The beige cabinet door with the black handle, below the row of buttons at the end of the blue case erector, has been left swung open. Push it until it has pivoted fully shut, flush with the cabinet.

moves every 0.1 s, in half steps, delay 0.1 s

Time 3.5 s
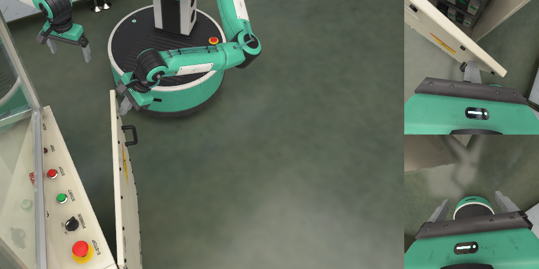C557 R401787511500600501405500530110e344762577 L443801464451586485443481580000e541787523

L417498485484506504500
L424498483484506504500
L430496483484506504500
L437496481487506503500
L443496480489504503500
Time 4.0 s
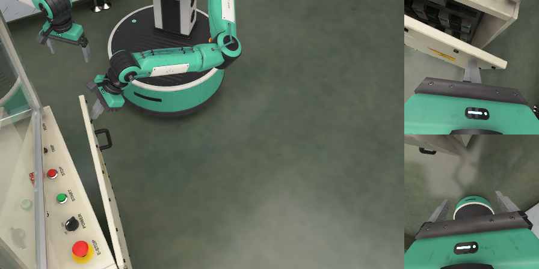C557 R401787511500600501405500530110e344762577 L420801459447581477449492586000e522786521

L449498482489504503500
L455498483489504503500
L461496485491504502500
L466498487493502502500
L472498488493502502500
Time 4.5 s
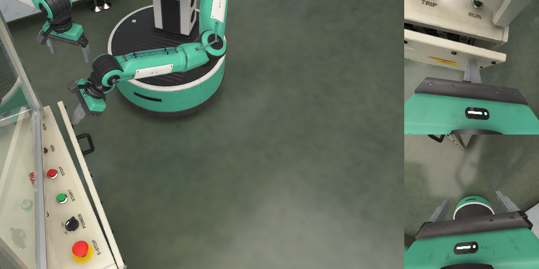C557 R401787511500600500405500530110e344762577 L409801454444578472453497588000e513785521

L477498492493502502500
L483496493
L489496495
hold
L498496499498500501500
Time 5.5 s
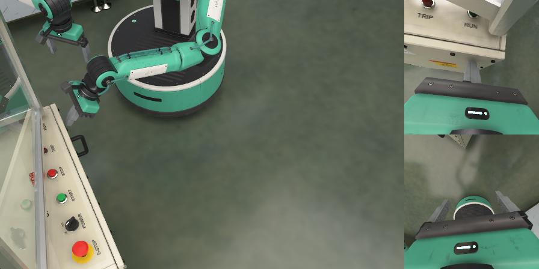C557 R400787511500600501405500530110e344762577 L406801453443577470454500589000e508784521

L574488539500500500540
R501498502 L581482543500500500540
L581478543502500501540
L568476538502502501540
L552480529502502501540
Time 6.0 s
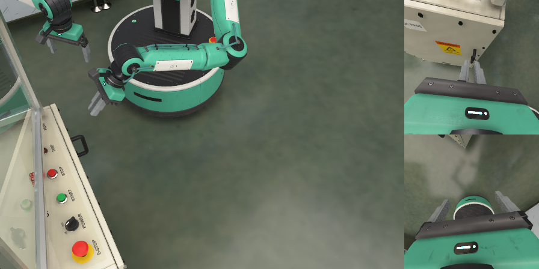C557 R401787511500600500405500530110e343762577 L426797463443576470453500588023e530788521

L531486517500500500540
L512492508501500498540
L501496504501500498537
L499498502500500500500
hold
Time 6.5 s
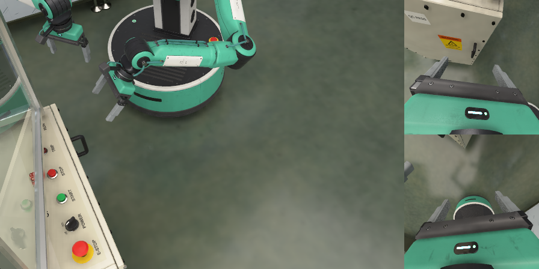C557 R401787511500600501405500530110e343762577 L431794466443577470454500589110e537788522

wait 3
L499496504
hold
hold
L499496502
hold
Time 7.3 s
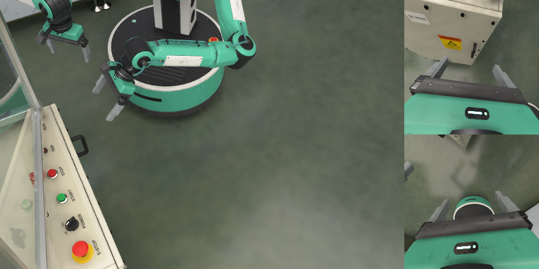C557 R401787511500600501405500530110e343762577 L431794466443577470454500589110e537788522

hold
hold
hold
hold
hold
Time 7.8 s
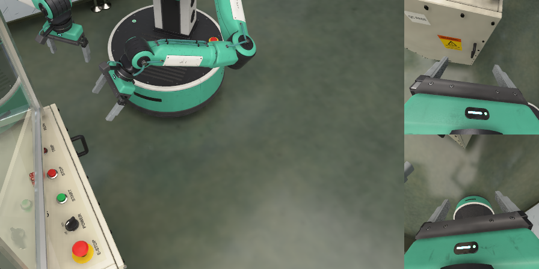C557 R401787511500600501405500530110e343762577 L431794466443577470454500589110e537788522

hold
hold
hold
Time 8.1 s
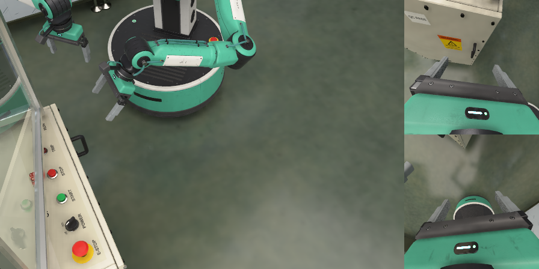C557 R401787511500600501405500530110e343762577 L431794466443577470454500589110e537788522

hold
hold
hold
hold
hold
hold
L499498502
done
